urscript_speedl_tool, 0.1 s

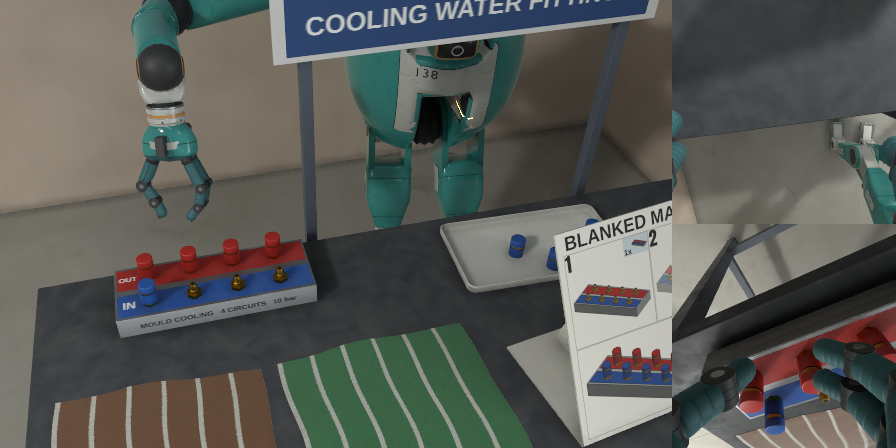R -270 761 949, 3 95 -33, 99 -6 -10, 37, tips 0 -27 145, 12 27 146, -12 27 147. L 723 612 1133, 1 99 -13, -100 0 -7, 126, tips 0 75 145, 12 -74 147, -12 -74 147. Base. Camera 877, 0 64 77, 100 1 0

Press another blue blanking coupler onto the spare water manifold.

speedl(in_tool([0.094, 0.110, -0.011, -0.08, 0.08, -0.60]), a=5) # right
rq_move(180) # right
set_thumb([0.000, 0.000, 0.000]) # right
set_index([0.000, 0.000, 0.000]) # right
set_middle([0.000, 0.000, 0.000]) # right
speedl(in_tool([0.000, 0.000, 0.000, 0.00, 0.00, 0.00]), a=5) # left
rq_move(0) # left
set_thumb([0.000, 0.000, 0.000]) # left
set_index([0.000, 0.000, 0.000]) # left
set_middle([0.000, 0.000, 0.000]) # left
set_base([0.000, 0.000, 0.00])
